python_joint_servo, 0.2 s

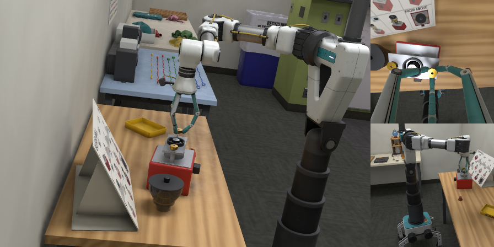R joints 89 44 -97 121 85 -84 -150, 501 -131 186, 0 0 -100, -68 -73 0, 22, tips 0 -17 199, 15 9 199, -15 9 199. Torso joints 405. Base. Camera 923 1397 772, -26 -91 -33, -96 23 14
arm.servo_j([1.554, 0.773, -1.691, 2.108, 1.475, -1.465, -2.623])
arm.gripper.move(0.022)
arm.move_thumb(0.000, -0.017, 0.199)
arm.move_index(0.015, 0.009, 0.199)
arm.move_middle(-0.015, 0.009, 0.199)
torso.move(0.405)
base.move(0.000, 0.000, 0.000)

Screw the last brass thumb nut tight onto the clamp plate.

arm.servo_j([1.535, 0.772, -1.702, 2.102, 1.451, -1.451, -2.624])
arm.gripper.move(0.006)
arm.move_thumb(0.000, -0.008, 0.196)
arm.move_index(0.001, 0.002, 0.194)
arm.move_middle(-0.001, 0.000, 0.193)
